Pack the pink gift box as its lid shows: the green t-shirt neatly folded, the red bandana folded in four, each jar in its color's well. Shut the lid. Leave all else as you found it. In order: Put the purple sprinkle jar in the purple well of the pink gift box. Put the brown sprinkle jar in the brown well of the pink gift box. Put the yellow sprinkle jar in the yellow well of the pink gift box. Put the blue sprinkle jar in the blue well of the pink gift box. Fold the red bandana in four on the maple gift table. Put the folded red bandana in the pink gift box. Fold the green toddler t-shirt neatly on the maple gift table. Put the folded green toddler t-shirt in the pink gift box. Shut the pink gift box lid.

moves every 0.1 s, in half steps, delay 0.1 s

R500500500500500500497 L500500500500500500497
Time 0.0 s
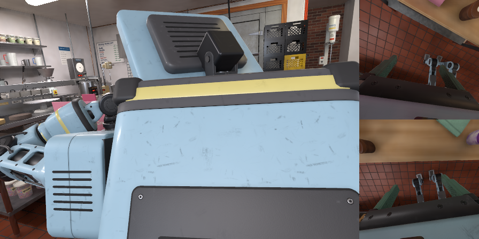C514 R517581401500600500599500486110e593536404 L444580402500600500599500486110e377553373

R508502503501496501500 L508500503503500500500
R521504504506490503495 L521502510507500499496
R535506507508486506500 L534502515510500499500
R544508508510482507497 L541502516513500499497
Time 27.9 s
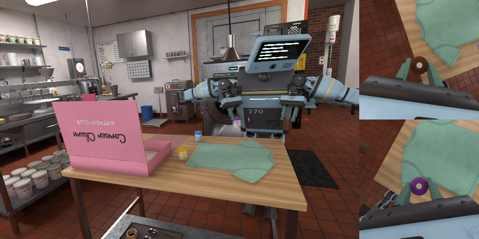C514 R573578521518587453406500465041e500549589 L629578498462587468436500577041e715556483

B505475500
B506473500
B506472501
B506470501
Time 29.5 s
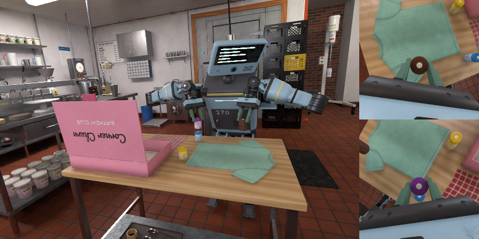C514 R517578533518587453407500464041e441549599 L573577510462587468435500576041e657556496

B509459501
B508459502
B508460502
B508460501
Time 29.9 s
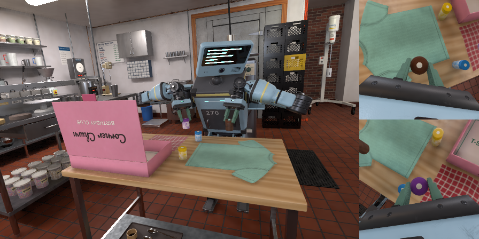C514 R499578536518587453407500463041e424549602 L556578513462587467435500576041e640556500

B509459501
B509460501
B508460501
B508461501
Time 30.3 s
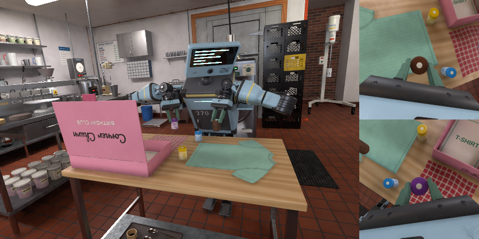C514 R482578539519587454407500463041e406549605 L538578516462587467435500576041e623556504

B508462501
B508463501
B508463501
B507464501
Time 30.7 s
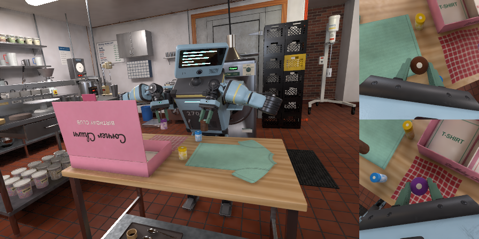C514 R466578542519587454407500463041e390549608 L522578520462587467435500576041e607556507

B507465501
B507467501
B507468501
B506470501
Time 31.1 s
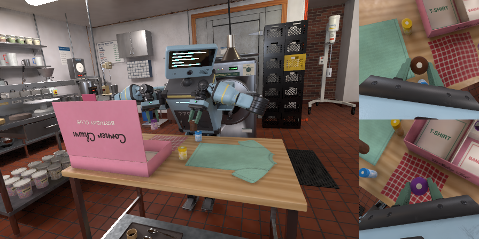C514 R451578545519587454407500462041e375549610 L508577522462587467434500575041e593556510

B506471501
B506472501
B506474500
B505476500
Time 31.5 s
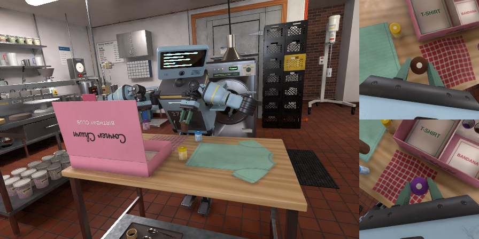C514 R439578547519587454407500462041e363549612 L495577525463587467434500575041e581556512

B504478501
B504480501
B504481500
B504483500
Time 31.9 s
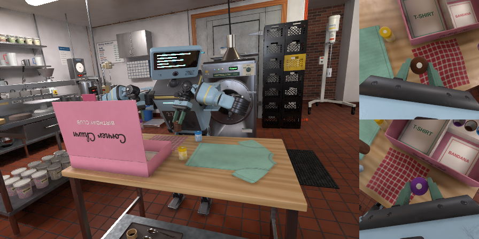C514 R429577548519587454407500462041e354549614 L486577527463587467434500575041e572556514

B503485501
B503487501
B502489500
B502492500
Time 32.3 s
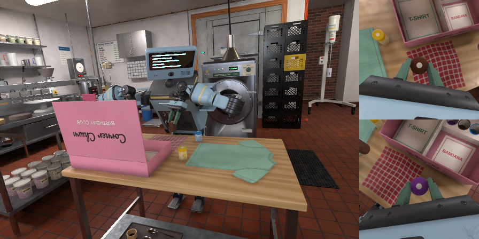C514 R423577549519587454408500462041e348549615 L480577528463587467434500575041e566556515

B501494500
B501496500
hold
B500499500
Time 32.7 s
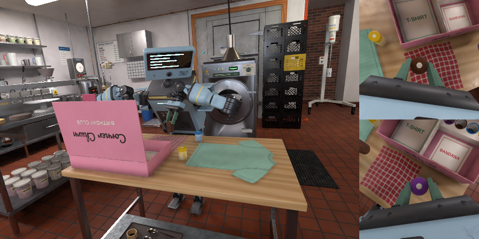C514 R421578550519587454408500462041e346549615 L478577528463587467434500575041e564556516

hold
B500498500
B501497500
B501496500
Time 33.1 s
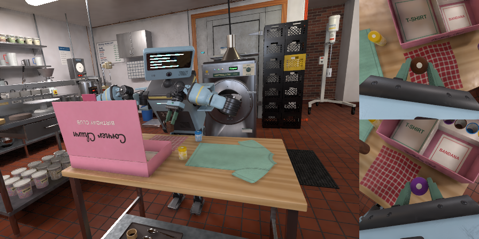C514 R420577550519587454407500462041e346549615 L477577528463587467434500575041e564556516

B501495500
B501494500
B501494501
B502493501
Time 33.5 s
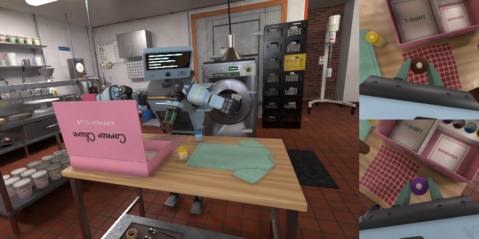C514 R418578550519587454408500462041e343549615 L475577529463587467434500575041e562556516

B502492500
B502492500
B502492500
B502491500
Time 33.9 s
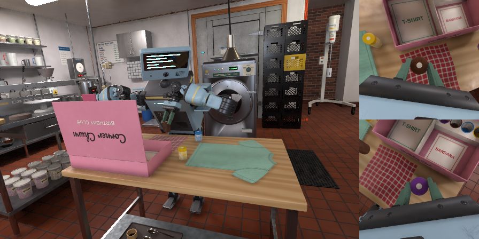C514 R415578551519587454408500462041e340549616 L472577529463587467434500575041e558556517

B502490500
B502490500
B502490501
B502489501
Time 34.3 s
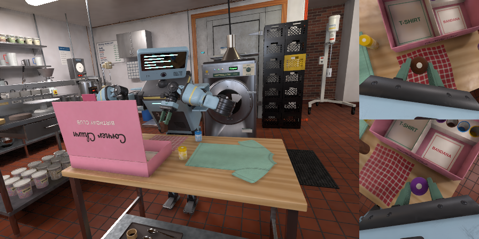C514 R410578552519587454408500462041e336549616 L467577530463587467434500575041e554556518

B502489500
B502489500
B502490500
B502490500
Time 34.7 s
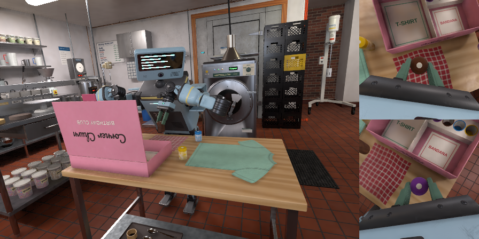C514 R406578552519587454408500462041e331549617 L463577531463587467434500575041e549556519

B502490500
B502490501
B502490501
B502491500
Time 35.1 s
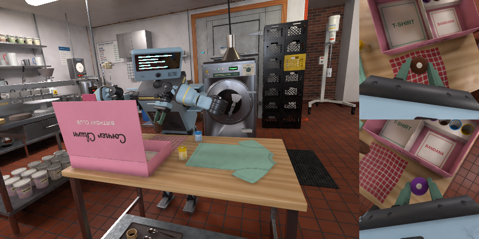C514 R402578553519587454408500462041e327549618 L459577532463587467434500575041e545556520

B502492500
B502492500
B502492500
B501493500
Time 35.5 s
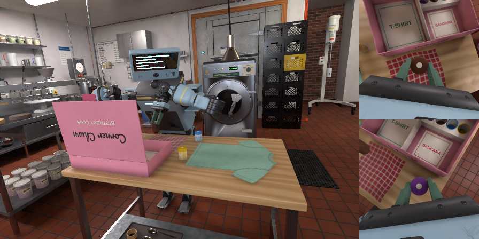C514 R398578554519587454408500462041e323549618 L455577532463587467434500575041e542556520

B501494500
B501495500
B501496500
B501497500
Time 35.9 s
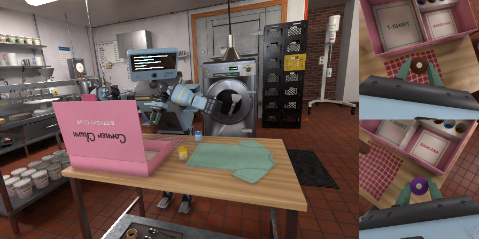C514 R396578554519587454408500462041e321549619 L452577533463587467434500575041e539556521

hold
B500499500
hold
hold
hold
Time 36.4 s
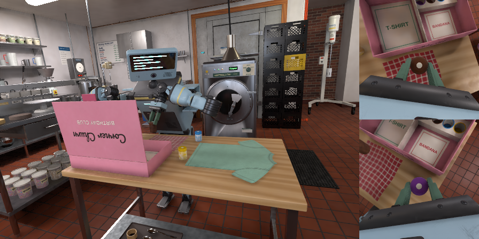C514 R395578554519587454408500462041e320549619 L452577533463587467434500575041e539556521

hold
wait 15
R503500480
R505500459
R506502443
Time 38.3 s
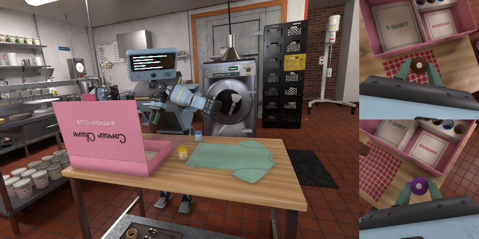C514 R395578550519587454408500462041e321549616 L452577533463587467434500575041e539556521

R508500436
R509500429500498500500
R511500425
R509502424e527498454
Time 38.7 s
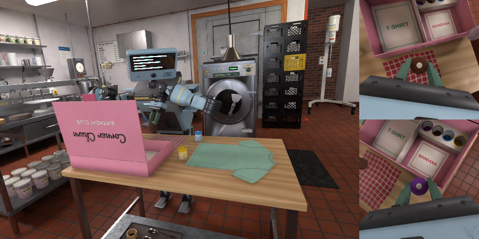C514 R397578535520587455408500461041e327550605 L452577533463587467434500575041e539556521

R509502424e529496455
R509500427497500500500
R509500432497498500500
R508502436
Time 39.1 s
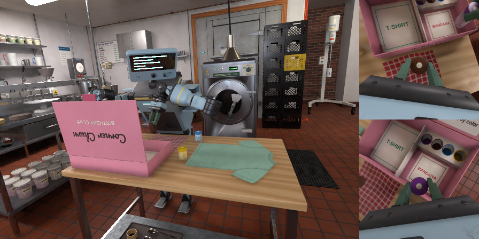C514 R399579519520587454408500460041e333550596 L452577533463587467434500575041e539556521

R508504439
R505506439
R506508438500498500500
R506510438
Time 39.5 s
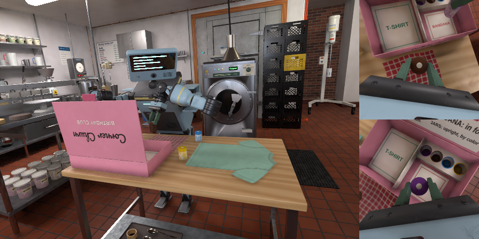C514 R401580506521587455409500459041e340551588 L452577533463587467434500575041e539556521

R506512438e537498466
R505512439e536498471
R506512441497498500500e537504472
R506514443e540504469
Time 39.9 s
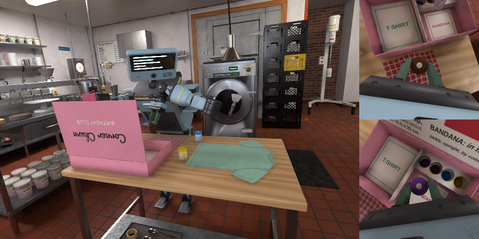C514 R402583492521587455409500458041e349551581 L452577533463587467434500575041e539556521

R506514446e541502471
R505512451500500500500
R505512453
R505512459
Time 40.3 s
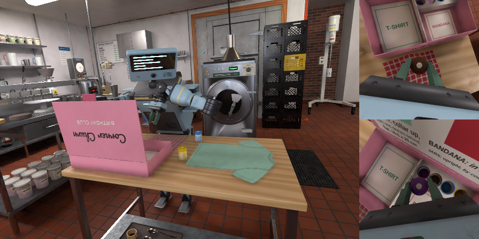C514 R403586481521587455410500457041e358552575 L452577533463587467434500575041e539556521

R503510463
R503506469499498499500
R503504477
R502502487
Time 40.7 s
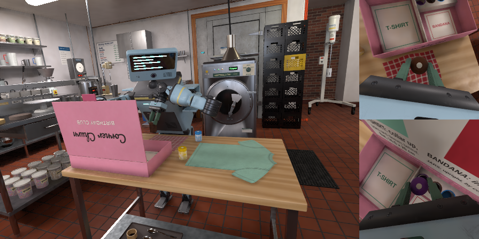C514 R404588474522586455410501457041e365552571 L452577533463587467434500575041e539556521

hold
hold
hold
R499502499
R499506496
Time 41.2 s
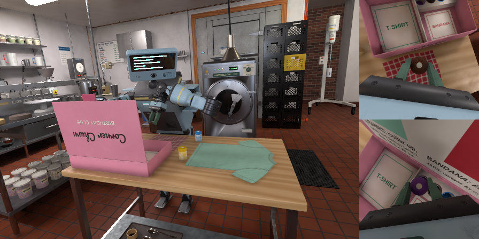C514 R404588474522586455410500457041e366552571 L452577533463587467434500575041e539556521

R500510494
R501512496
R501512496
R500512494
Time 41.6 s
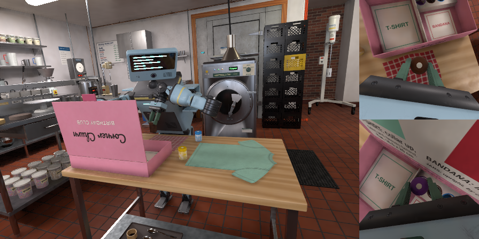C514 R404591473522586455410500457041e367553570 L452577533463587467434500575041e539556521

R500512494
R500512494
R500508497
R500506497
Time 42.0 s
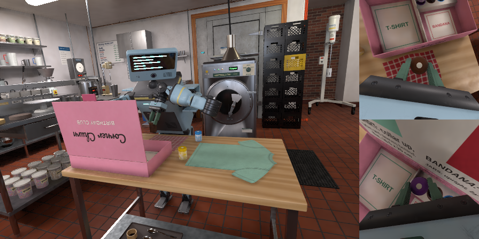C514 R404593472522586455410501457041e369555570 L452578533463587467434500575041e539556521

hold
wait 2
R500500500
R500502500
R500506500
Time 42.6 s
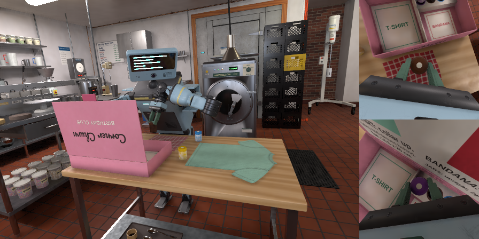C514 R404594471522586455410500457041e369555570 L452577533463587467434500575041e539556521

R503506500
R501506499
R500508500
R500508500
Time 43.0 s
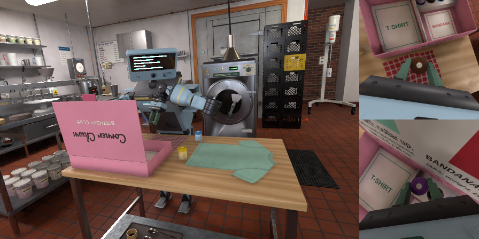C514 R404595471522586455410500457041e369556570 L452577533463587467434500575041e539556521

R500508500
R500510500
R500512500
R500510500
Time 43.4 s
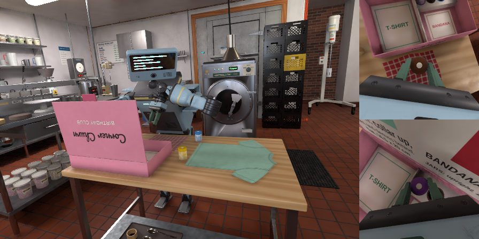C514 R404597471522586455410501457041e369557570 L452577533463587467434500575041e539556521

R500510500
R500508500
R500506500
hold
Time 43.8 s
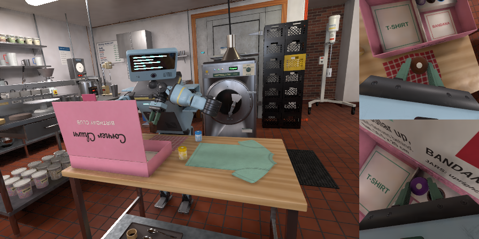C514 R404599471522586455410500457041e369558570 L452577533463587467434500575041e539556521

hold
hold
R500500500500500500507
hold
R500500500500500500510
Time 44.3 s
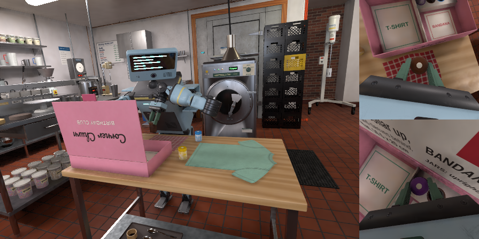C514 R404600471522586455410500457041e369558570 L452577533463587467434500575041e539556521

R500500500500500500506
hold
hold
hold
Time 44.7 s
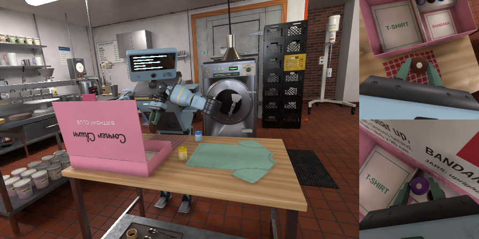C514 R404600471522586455410500457048e369558570 L452577533463587467434500575041e539556521

hold
R500496503
R499488504
R496478507500500500503
R494468508e487478504
R496466510
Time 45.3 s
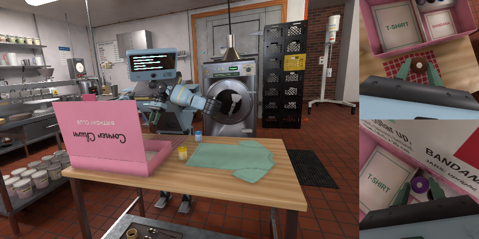C514 R404596472522586455410501457051e367556570 L452577533463587467434500575041e539556521

R497470508
R497482506
R497490503
hold
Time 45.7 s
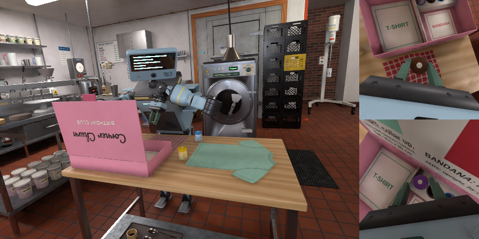C514 R403591474522586455410500457051e365553571 L452578533463587467434500575041e539556521

hold
hold
R488492523501502501503 L497500497
R474484548501502501505 L493500493
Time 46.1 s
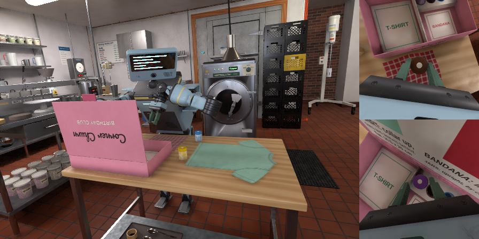C514 R402590476522587455410500457053e363553572 L452578532463587467434500575041e539556521

R460478567501502501500 L490498490500502500500
R455476577504502501500 L489498489
R455474583504504501500e424486552 L489500486500502500500
R458474586504504501504e429484556 L487500484500502500500
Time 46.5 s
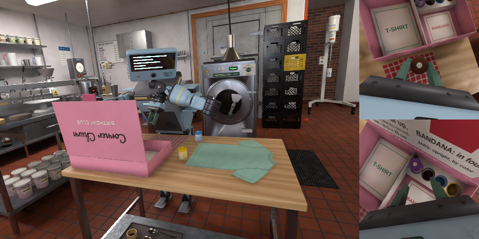C514 R393585491519587456409500459056e346552583 L449577530462587467435500576041e538556520

R465480584504504501500e440490553 L480500480500504500500
R472482580506504500500e449492553 L476500476500504500500
R482490576507504501500 L469502469500506500500
R491492573508504503500 L462500464500508500500
